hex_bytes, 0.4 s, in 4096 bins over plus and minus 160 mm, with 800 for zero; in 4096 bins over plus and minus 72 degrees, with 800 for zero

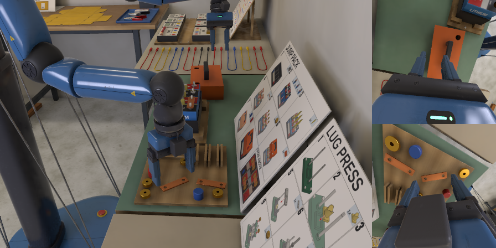R -52 524 658, 0 100 0, -86 0 -50, 83. L 109 409 1247, -1 91 -41, -100 0 3, 40. Base. Camera 570, -2 51 86, 100 4 0

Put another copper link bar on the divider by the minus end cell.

8008029208008008001E680080080080080080091B800800800
